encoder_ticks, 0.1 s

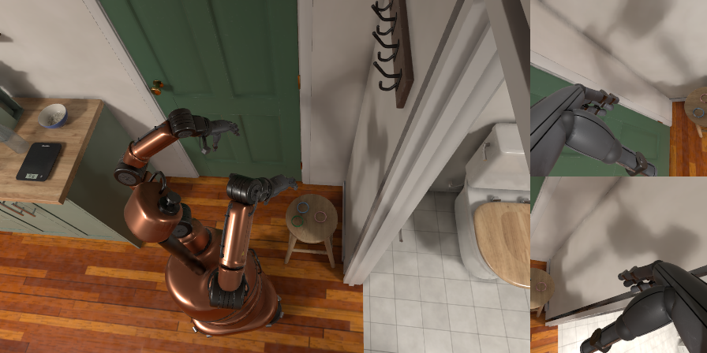R joints -26 -3 18 71 -37 93 29, 339 -130 1331, 0 0 -100, 100 0 0, 81, tips 13 -10 103, 18 89 104, 3 90 105, -11 90 102. L joints -21 -7 18 77 -34 89 27, 332 149 1316, 0 0 -100, -100 0 0, 81, tips 13 10 103, 18 -89 104, 3 -89 105, -11 -90 102. Torso joints 25. Camera 96 -536 2317, 22 43 -88, 78 -62 -10
1754,2019,2251,2857,1625,3102,2377,81,13,-10,103,18,89,104,3,90,105,-11,90,102,1805,1966,2248,2927,1659,3058,2351,81,13,10,103,18,-89,104,3,-89,105,-11,-90,102,25

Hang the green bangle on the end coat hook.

1763,1999,2240,2931,1636,3049,2398,76,13,-5,105,18,85,105,3,86,105,-11,86,102,1815,1944,2227,2993,1672,3005,2352,76,13,5,105,18,-85,105,3,-86,105,-11,-86,102,25
